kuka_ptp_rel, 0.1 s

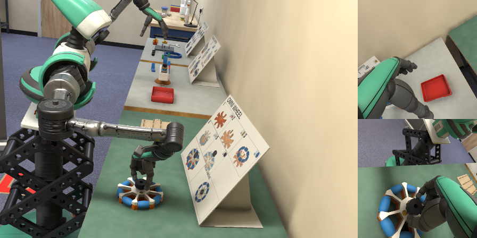R joints 125 97 -112 85 116 -115 -126, 308 -530 54, 0 0 -100, -52 86 0, 28, tips 16 17 124, 15 76 125, 6 43 74, -10 40 66, -22 39 59. L joints 120 76 -57 111 92 -106 35, 419 329 348, 0 0 -100, -100 0 0, 96, tips 15 12 123, 21 -106 124, 4 -106 125, -13 -107 122, -28 -104 102. Torso joints 193. Base. Camera 171 -1469 663, 22 90 -38, 97 -18 13

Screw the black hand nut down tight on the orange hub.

R: PTP_REL {A1 0.02, A2 0.07, A3 0.03, A4 0.07, A5 -0.02, A6 -0.03, A7 0.02}
R: GRIP(24.8)
R: SET_thumb({thumb_x -1.0, thumb_y 3.6, thumb_z 0.0})
R: SET_index({index_x 0.0, index_y -2.7, index_z 0.0})
L: PTP_REL {A1 0.02, A2 0.04, A3 0.03, A4 0.05, A5 0.04, A6 -0.02, A7 0.01}
